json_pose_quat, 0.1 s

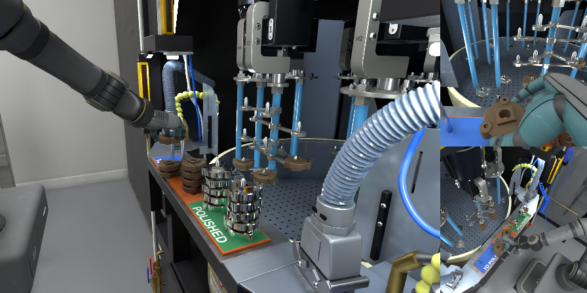R 465 127 979, 22 64 -73, 95 -33 0, 32, tips 12 9 104, 13 69 105, 6 37 53. Base. Camera 283 -549 1163, 41 86 -29, 90 -43 1
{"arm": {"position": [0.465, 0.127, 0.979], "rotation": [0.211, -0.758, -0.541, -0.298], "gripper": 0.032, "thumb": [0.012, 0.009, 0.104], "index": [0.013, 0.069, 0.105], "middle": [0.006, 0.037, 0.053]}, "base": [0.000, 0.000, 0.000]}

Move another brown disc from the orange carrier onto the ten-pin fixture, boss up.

{"arm": {"position": [0.475, 0.113, 1.010], "rotation": [0.187, -0.798, -0.480, -0.314], "gripper": 0.017, "thumb": [0.014, 0.029, 0.101], "index": [0.015, 0.049, 0.102], "middle": [0.006, 0.037, 0.054]}}
